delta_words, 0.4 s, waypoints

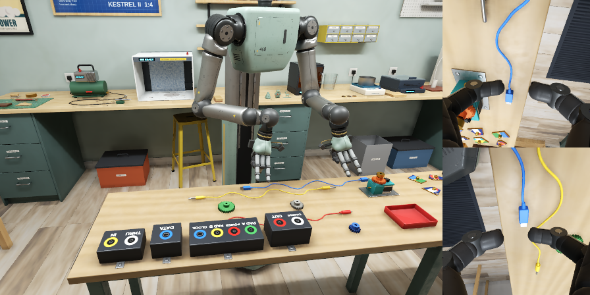R 146 547 936, -19 98 -8, 16 -5 -99, 25, tips 0 -22 129, 23 97 134, 0 20 131, -23 99 133. L 529 546 979, 21 98 -4, -13 7 99, 25, tips 0 22 129, 23 -99 132, 0 -20 131, -23 -102 129. Base. Camera 631, 0 43 91, 100 0 0

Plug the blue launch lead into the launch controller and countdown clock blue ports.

R left 30 down 84 near 22 cw 2 open 1t500500500i500505495m500500500r500504496 L up 1 near 1 tipaway 0 open 1t500500500i500496496m500500500r500500500
